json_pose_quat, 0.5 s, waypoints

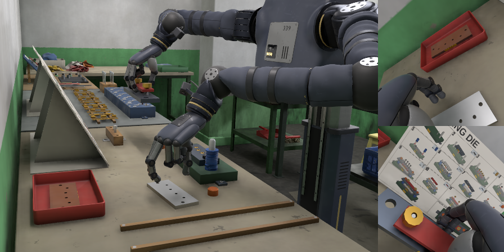R 462 -229 179, -1 0 -100, 99 -10 -1, 26, tips 16 26 124, 24 67 125, 5 66 125, -10 42 56, -22 42 51. L 554 187 52, 0 0 -100, -99 -11 0, 62, tips 16 -9 125, 24 -85 126, 7 -86 125, -10 -40 66, -21 -39 59. Base. Camera 917 945 352, -46 -86 -23, -89 46 3
{"right": {"position": [0.462, -0.229, 0.179], "rotation": [0.002, -0.743, -0.669, 0.003], "gripper": 0.026, "thumb": [0.016, 0.026, 0.124], "index": [0.024, 0.067, 0.125], "middle": [0.005, 0.066, 0.125], "ring": [-0.010, 0.042, 0.056], "little": [-0.022, 0.042, 0.051]}, "left": {"position": [0.554, 0.187, 0.052], "rotation": [0.002, -0.743, 0.669, 0.000], "gripper": 0.062, "thumb": [0.016, -0.009, 0.125], "index": [0.024, -0.085, 0.126], "middle": [0.007, -0.086, 0.125], "ring": [-0.010, -0.040, 0.066], "little": [-0.021, -0.039, 0.059]}, "base": [0.000, 0.000, 0.000]}

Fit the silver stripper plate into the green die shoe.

{"right": {"position": [0.461, -0.228, 0.184], "rotation": [0.003, -0.743, -0.669, 0.003], "gripper": 0.011, "thumb": [0.021, 0.070, 0.102], "index": [0.021, 0.044, 0.116], "middle": [0.005, 0.044, 0.114], "ring": [-0.010, 0.043, 0.056], "little": [-0.021, 0.041, 0.051]}, "left": {"position": [0.553, 0.188, 0.020], "rotation": [0.000, -0.722, 0.692, 0.000], "gripper": 0.061, "thumb": [0.015, -0.009, 0.124], "index": [0.024, -0.085, 0.125], "middle": [0.007, -0.085, 0.125]}, "base": [0.000, 0.000, 0.001]}
